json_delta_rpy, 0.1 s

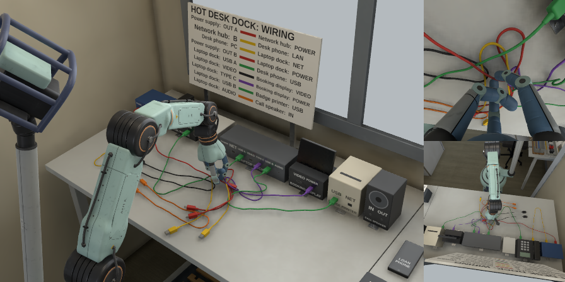R 522 46 30, 2 -14 -99, 13 -98 14, 15, tips 0 28 102, 9 4 147, -8 4 146. Base. Camera -495 -911 1179, 59 56 -58, 65 -75 -7

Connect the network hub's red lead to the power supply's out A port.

{"arm": {"position": {"x": 0.2, "y": 2.1, "z": 1.9}, "grip": 0.01}}
